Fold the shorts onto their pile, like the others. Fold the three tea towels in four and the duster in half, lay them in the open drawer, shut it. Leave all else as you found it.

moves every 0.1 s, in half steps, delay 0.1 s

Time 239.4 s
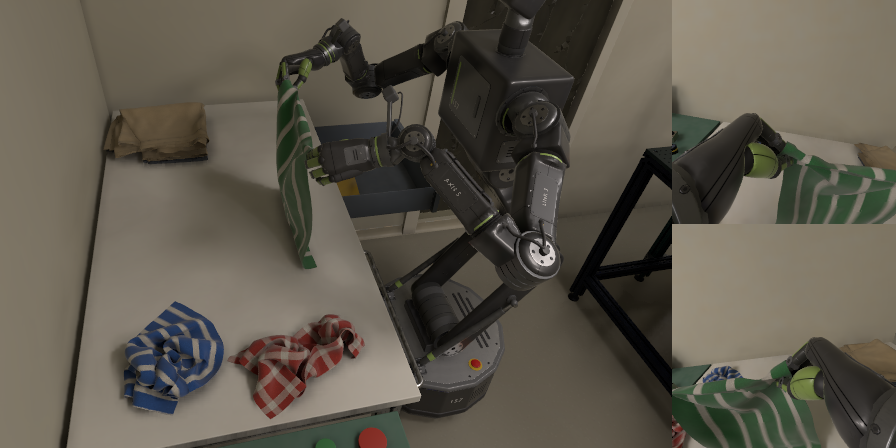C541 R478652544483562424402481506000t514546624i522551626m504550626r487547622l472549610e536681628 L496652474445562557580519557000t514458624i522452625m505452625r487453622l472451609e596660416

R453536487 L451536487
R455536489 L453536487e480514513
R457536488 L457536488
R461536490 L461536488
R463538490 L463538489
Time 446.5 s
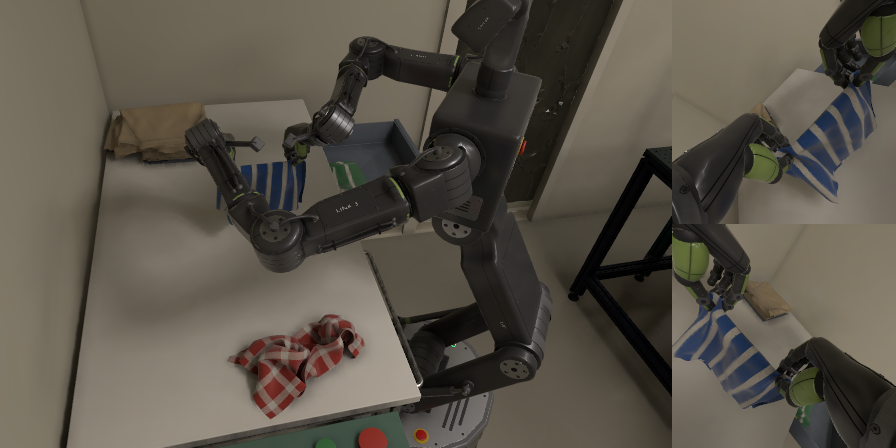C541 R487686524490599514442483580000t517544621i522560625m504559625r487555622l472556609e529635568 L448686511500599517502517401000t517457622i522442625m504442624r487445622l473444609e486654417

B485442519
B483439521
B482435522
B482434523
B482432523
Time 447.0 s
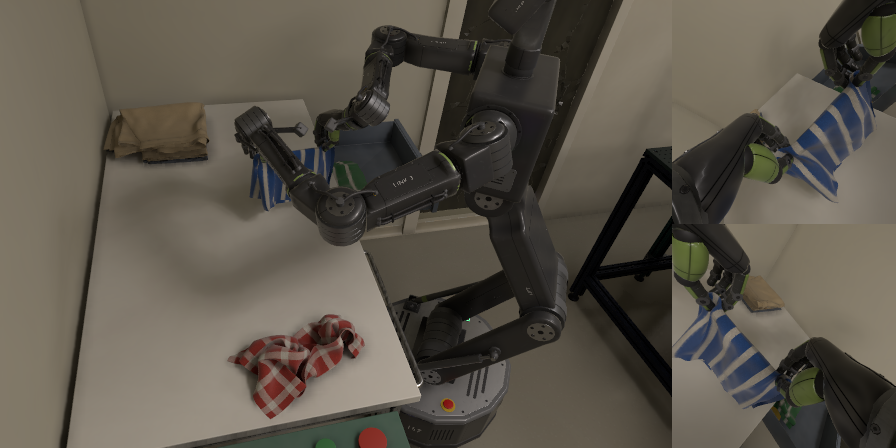C541 R506686543489599513436483575000t517544621i522560625m504559625r487555622l472556609e544635589 L469686527498599517510517402000t517457622i522442625m504442624r487445622l473444609e513654435

B482432523
B483433523
B483434523
B483437522
B484441520
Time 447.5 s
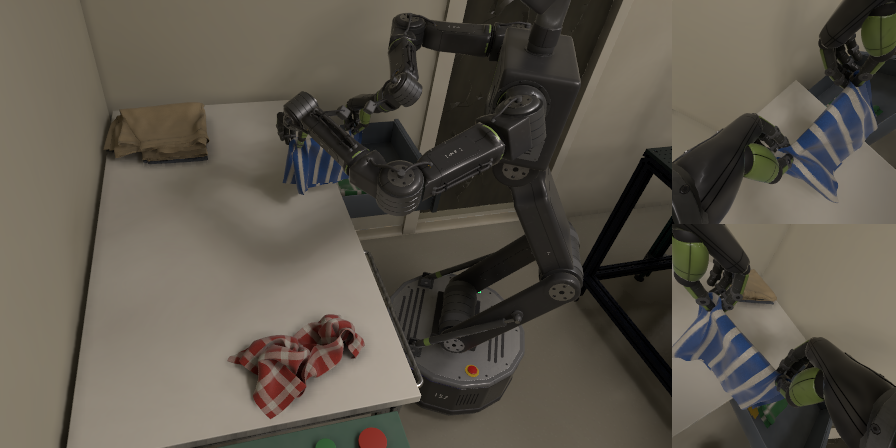C541 R525686565488599512430483569000t517544621i522560625m504559625r487555622l472556609e559635614 L489686546497599516518517403000t517457622i522442625m504442624r487445622l473444609e542654459

B485444519
B486448517
B488454515
B489461514
B491467512
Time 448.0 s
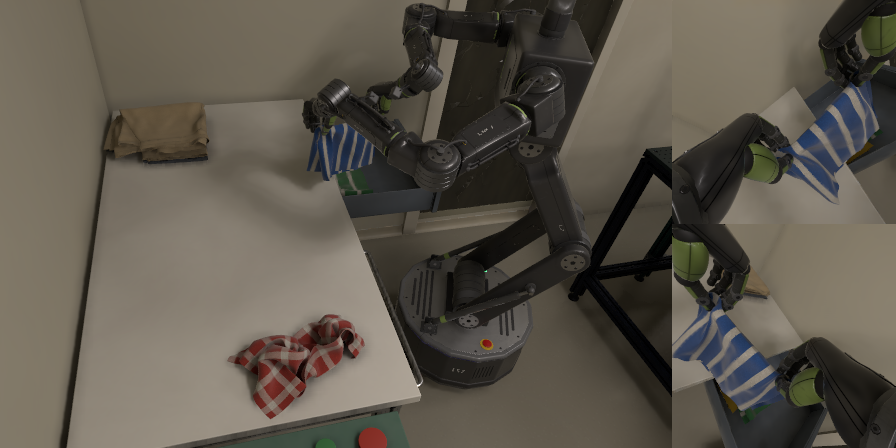C541 R540686585487599511425483564000t517544621i522560625m504559625r487555622l472556609e571635638 L505686563495599516525517405000t517457622i522442625m504442624r487445622l473444609e567654482

B493474509
B495481506
B497489504
B499496502
hold
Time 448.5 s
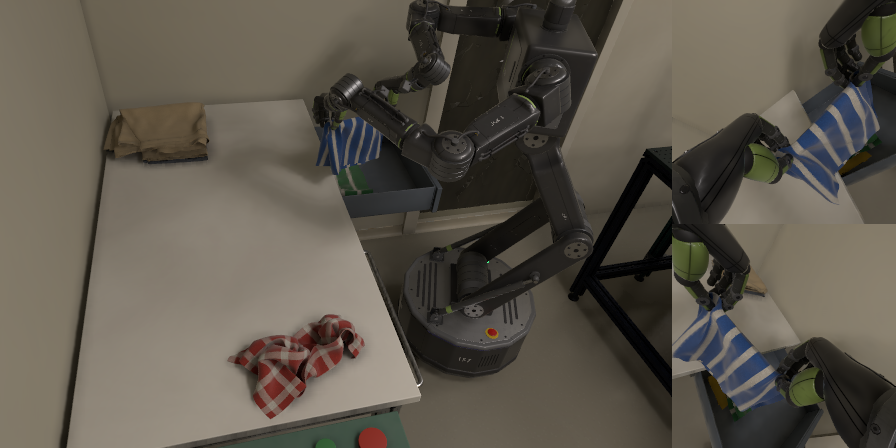C541 R544686591487599510423483562000t517544621i522560625m504559625r487555622l472556609e574635645 L510686569495599516527517405000t517457622i522442625m504442624r487445622l473444609e573654489

hold
hold
Rt500513495
hold
hold
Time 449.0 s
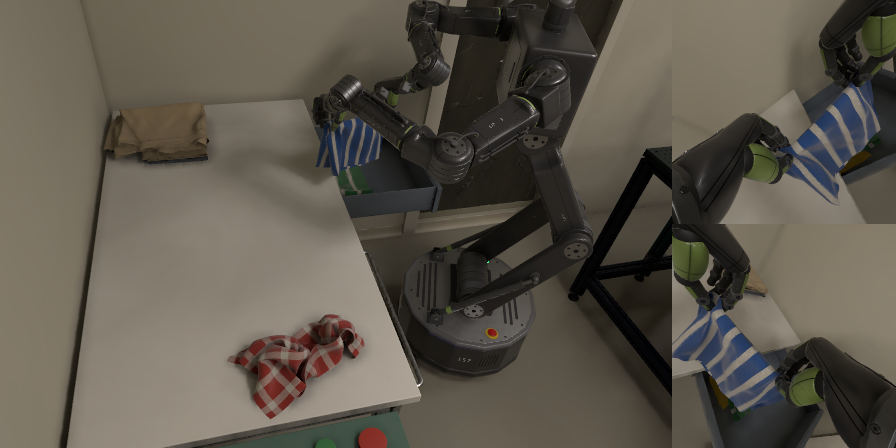C541 R544686591487599511423483562000t517544621i522560625m504559625r487555622l472556609e574635645 L510686568495599516527517405000t517457622i522442625m504442624r487445622l473444609e573654489

Rm500494498r500499500
Ri499488496
hold
Rt500513494m500493497l500499500
Rt500514494r500499500
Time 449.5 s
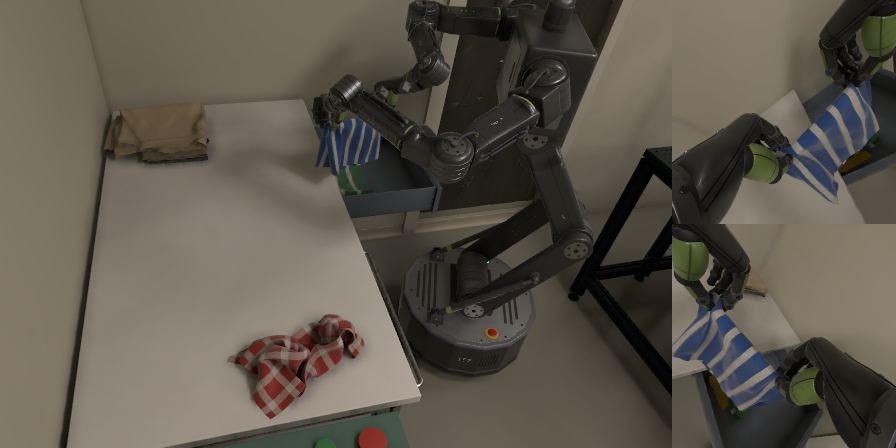C541 R544686591487599511423483562000t517545622i522560625m504559625r487554622l472556609e574635645 L510686568495599516527517405000t517457622i522442625m504442624r487445622l473444609e573654489

hold
Ri499487496
hold
Lt501486494
Rm501493497l500499500
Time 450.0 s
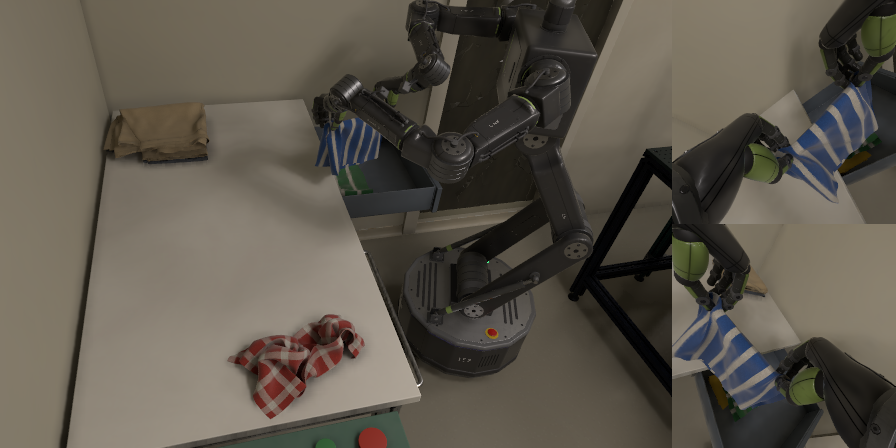C541 R544686591487599511423483562000t517544622i522560626m503558625r487553622l472555609e574635645 L510686568495599516527517405000t517457622i522442625m504442624r487445622l473444609e573654489

hold
Lm501505498
Rt500515493r500499500
Ri498487495
hold
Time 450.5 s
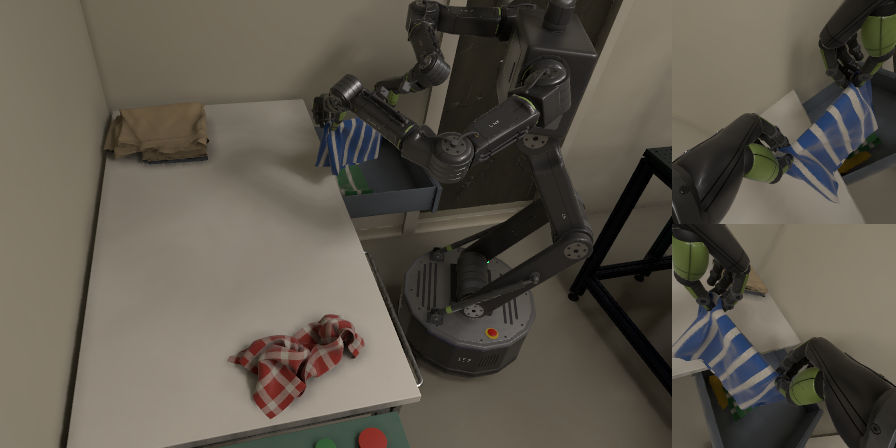C541 R544686591487599511423483562000t517544622i522560626m504558625r487552622l472554609e574635645 L510686568495599516527517405000t517457622i522442625m504442624r487445622l473444609e573654489

hold
Lr500501500
hold
hold
hold
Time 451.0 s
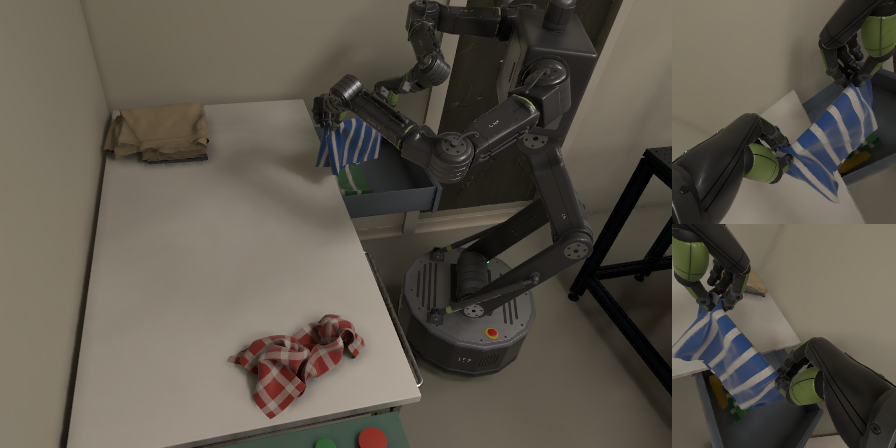C541 R544686591487599511423483562000t517544622i521560626m504558625r487552622l472554609e574635645 L510686568495599516527517405000t517457622i522442625m504442624r487445622l473444609e573654489

Lr500501499
hold
hold
R504500515500494498500 L509498507500494500500
R506500529502488498500e503486537 L516500514498488502500
R507502550502480498500e506480555 L524504526497480504500
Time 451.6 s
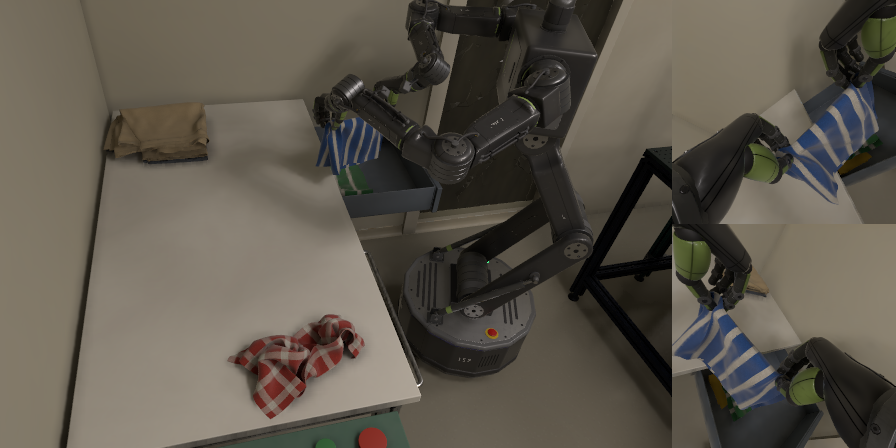C541 R544686592487599511421484560000t517544622i521560626m504558625r487552622l472554609e574635647 L511686569495599516530517406000t517457622i522442625m504442624r487446622l473444609e573654488

R509506564502472498500e514480581 L533504535497474504500
R510510572502470498500e521484592 L541508540497470504500
R512510570505470497500 L544510543497470504500
R510504568504468499500 L542502543499470504500
R508510568502468498500 L544512543499470504500
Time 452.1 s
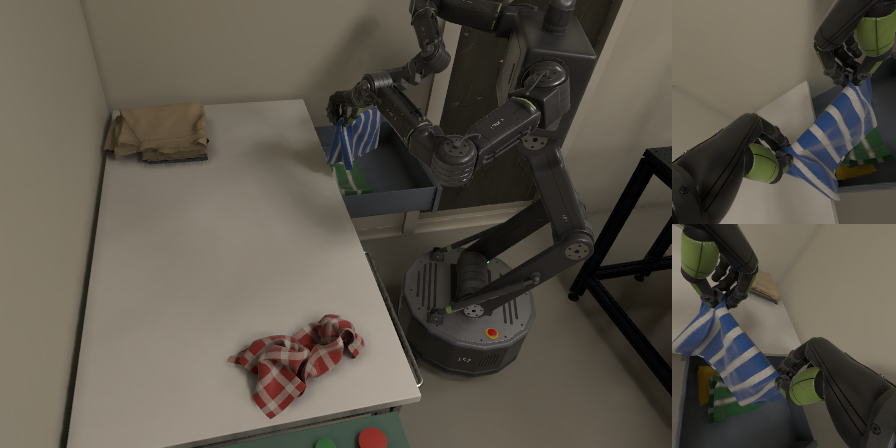C541 R546688610486598510408483536000t517544622i520560626m504558625r487552622l472554609e578630668 L520688578488599511552516416000t517457622i522442625m505442624r487446622l473444609e574654486

R508514570500470498500 L546514547500468502500
R510514570500470498500e559498594 L547514549500468500500
R510514570500468500500e569492593 L549514552500468500500
R510516570500468500500 L551514552500468502500
R512518567500470500500 L555520553500468500500
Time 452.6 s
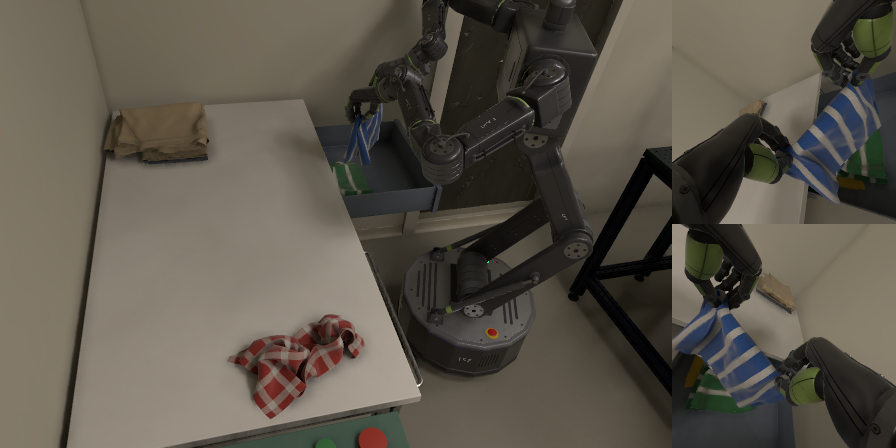C541 R547693629484599507402484507000t517544622i520560626m504558625r487552622l472554609e593629694 L532693591484599506575516435000t517457622i522442625m505442624r487446622l473444609e571660495

R513516563498470500500 L553518550500468500500
R514518559498470500500 L554518548500470500500
R516520553500470502500e582504550 L556520549500472500500
R519520549500472500500 L558520547500472500500
R519518549500474500500 L560520547500474500500
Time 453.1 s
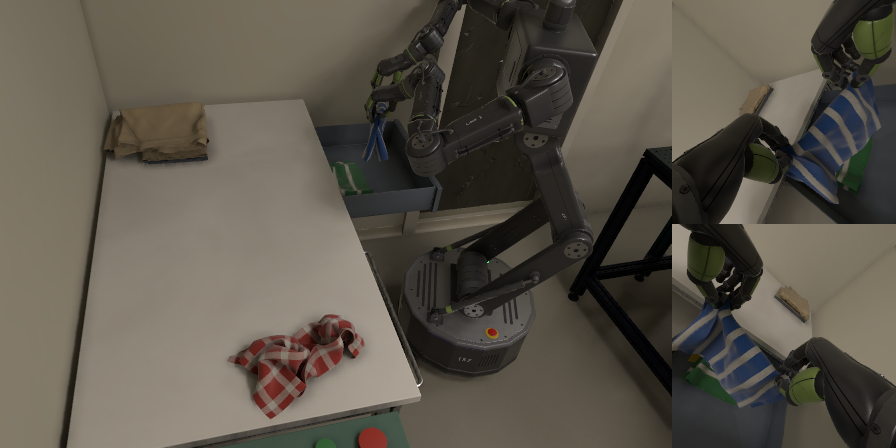C541 R551699645483598502404484479000t518544622i520560626m504558625r487552622l472554609e616631712 L547698605483599502590516460000t516457622i522442625m505442624r487446622l473444609e567671516

R520522545498474500500 L560522545500474500500
R520524541500474500500 L558524543498474500500e513528591
R517526535500476500500 L551528536498476500500e519524580
R510532526500476500500e527508508 L544534531500476500500e510506568
R505544519500478500500e514518504 L535546525500478500500e506496555
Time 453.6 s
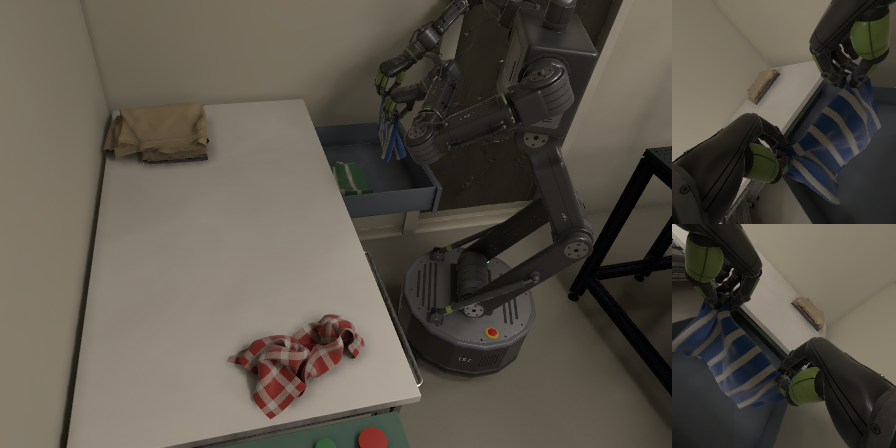C541 R556706657483599498412484456000t518544622i520560626m504558625r487552622l472554609e633632719 L562706617483599497597516483000t516457622i522442625m505442624r487446622l473444609e570679541

R504556517500482500500 L525556520500482502500e512506542
R502552510500488500500 L518552515500488500500e518518527
R503542505500492500500 L513542508500492500500e518520517
R502524500500494500500 L508524503e511512508
Le504504503
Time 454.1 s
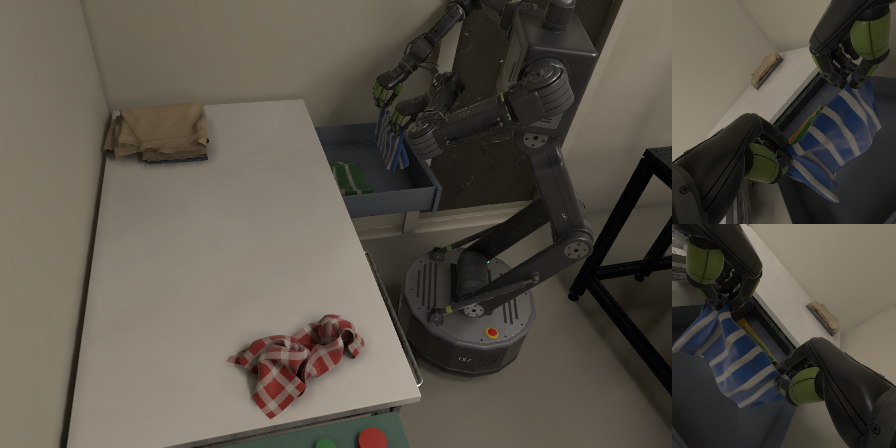C541 R556719661484599495418484445000t518545622i520560626m504557625r487552622l472554609e633637719 L567719621483598494599517496000t516457622i522442625m505442624r487446622l473444609e573682551

hold
hold
hold
hold
R501498496 L501498496
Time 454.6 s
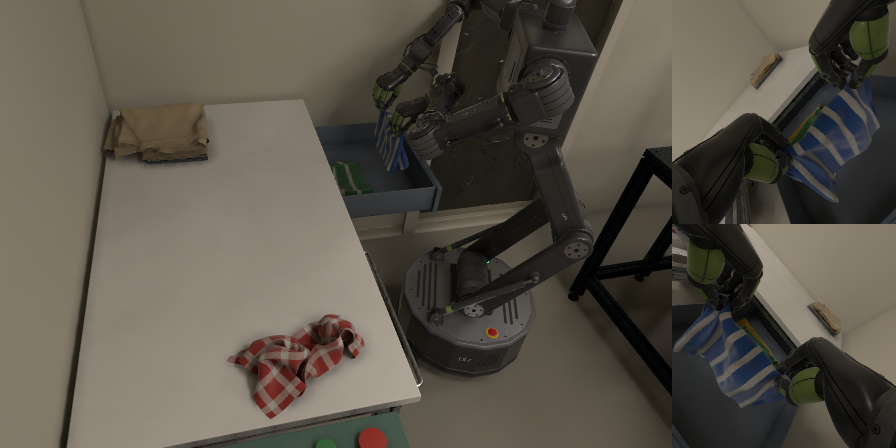C541 R556720661484599495419484444000t518545622i520560626m504557625r487552622l472554609e632637719 L567719622483598495599517496000t516457622i522442625m505442624r487446622l473444609e574682551

R501498494
hold
hold
L500498498500498500500
hold
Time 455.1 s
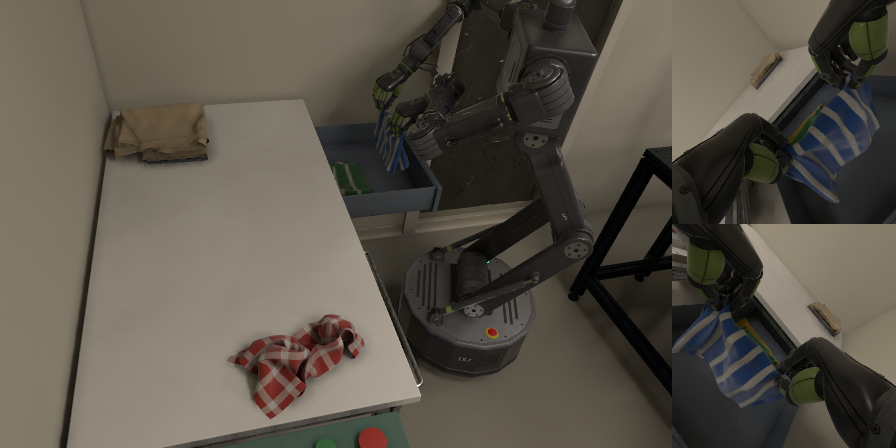C541 R556720660484599495419484444000t518545622i520560626m504557625r487552622l472554609e632637719 L567719621483598495599517496000t516457622i522442625m505442624r487446622l473444609e574682551

hold
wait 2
R506504501 L506504499
R510512503500502502500 L510512501
R515520506 L513522506502502500500
R519526507 L517528507e520520503
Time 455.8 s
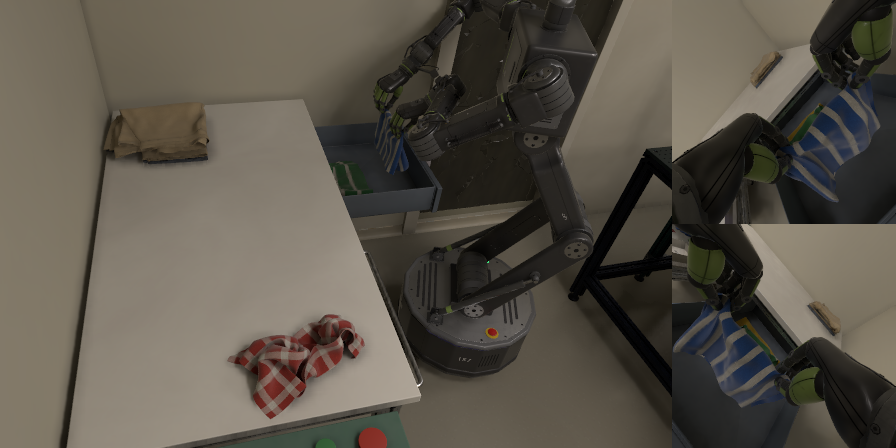C541 R557722661483598495418483445000t518545622i520560626m504557625r487552622l472554609e633638719 L568722622483598495599517496000t516457622i522442625m505442624r487446622l473444609e574683551

R519528507 L519530507e530532502
R519530507502502500500 L519532507e534536503
R521532507 L521532507500502500500e536536503
R523530507500502502500 L521530507e540536502
R523530505 L521530505e540534502
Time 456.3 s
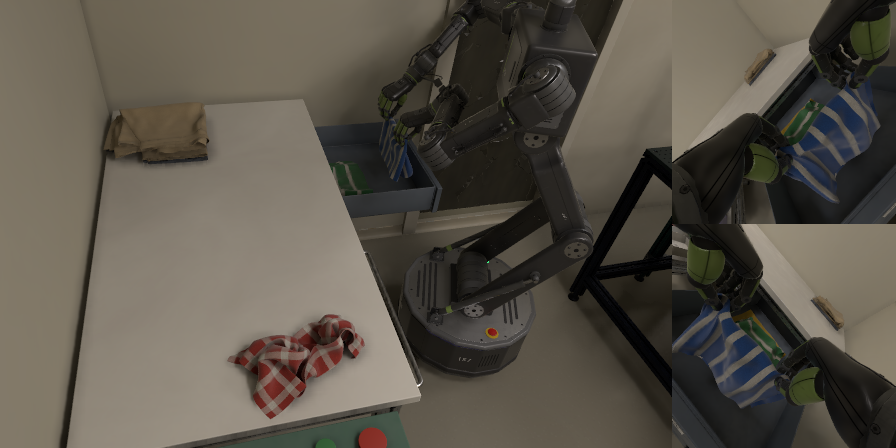C541 R563731664483598496418483446000t518545622i520560626m504557625r487552622l472554609e637644720 L573731625483599495599516495000t516457622i522442625m505442624r487446622l473444609e582691552

R519530505500500500500 L519532505e538532502
R504530501 L506532501e533526495
R489530494 L491530495e518516490
R477522489 L477522491
R471514490 L471514488
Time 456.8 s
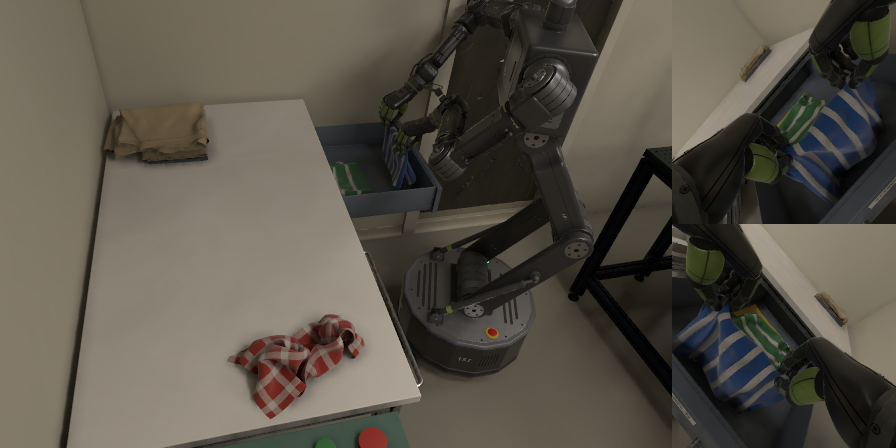C541 R564740664483598496418483446000t518545622i520560626m504557625r487552622l472554609e638650719 L574739625483598495598516495000t516457622i522442625m505442624r487446622l473444609e591699551

R467506489 L468506487
R466502487 L465502489
R464500487 L464500487
R463500489 L462500486
R463500489 L461500488
